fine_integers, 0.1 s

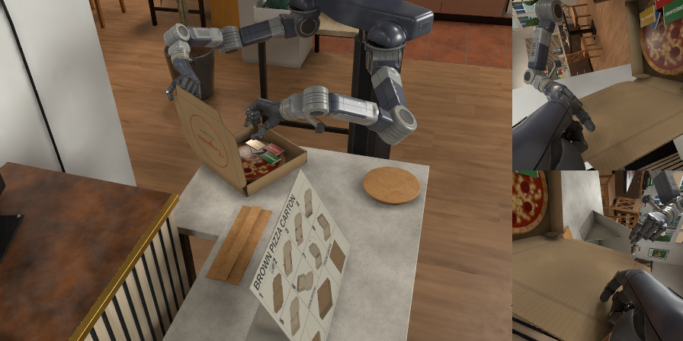R 711 -70 278, 73 27 -63, -39 92 -5, 37, tips 15 11 113, 15 83 114, 6 44 74, -10 40 66, -22 39 60. L 633 222 284, 80 -25 -54, 32 95 3, 37, tips 15 -11 113, 15 -83 114, 7 -44 74, -10 -40 66, -21 -39 60. Base. Camera 1284 1290 1121, -42 -67 -62, -82 56 -5
71091,-7040,27769,-4788,22085,1562,3730,1514,1107,11303,1536,8306,11421,619,4367,7406,-956,3973,6605,-2152,3885,5964,63347,22172,28450,3606,21206,-1605,3733,1533,-1101,11348,1515,-8270,11426,659,-4398,7440,-966,-3992,6612,-2091,-3907,5982,0,0,0

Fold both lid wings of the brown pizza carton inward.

71036,-7027,27798,-4777,22083,1561,3692,1571,1154,11269,1537,8321,11424,617,4368,7416,-961,3978,6610,-2140,3887,5968,64754,22129,28159,3882,21320,-1570,3771,1521,-1104,11350,1451,-8313,11443,662,-4398,7430,-966,-3972,6601,-2065,-3908,5999,-6,9,1
